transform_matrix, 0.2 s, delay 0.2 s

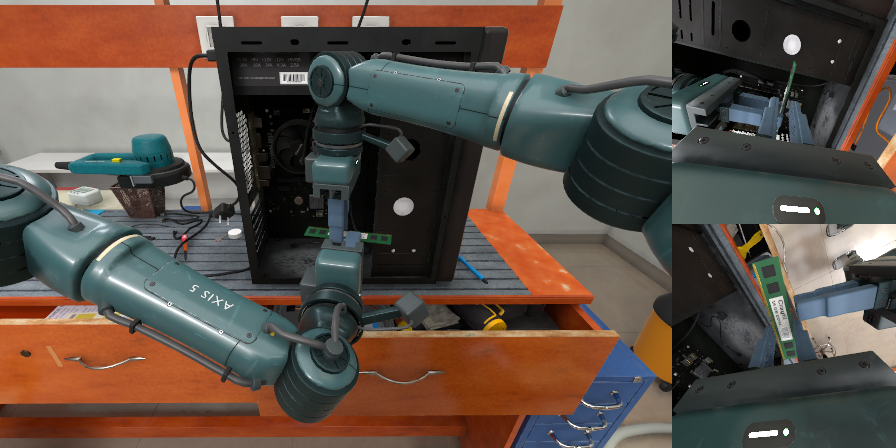R 541 -4 1123, 0 0 -100, -98 20 0, 26. L 504 -24 1115, 98 -20 1, 1 0 -100, 16. Base. Head 0 29. Camera 120 0 1360, 88 0 -48, 0 -100 0
right matrix: -0.201 -0.980 0.001 0.541 -0.980 0.201 -0.001 -0.004 0.001 -0.001 -1.000 1.123; gripper: 0.026
left matrix: -0.203 0.008 0.979 0.504 -0.979 -0.005 -0.203 -0.024 0.003 -1.000 0.009 1.115; gripper: 0.016
base: 0.000 0.000 0.000
head: 0.001 0.498

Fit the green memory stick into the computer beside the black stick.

right gripper: 0.023
left matrix: -0.203 0.008 0.979 0.519 -0.979 -0.005 -0.203 -0.028 0.003 -1.000 0.009 1.115
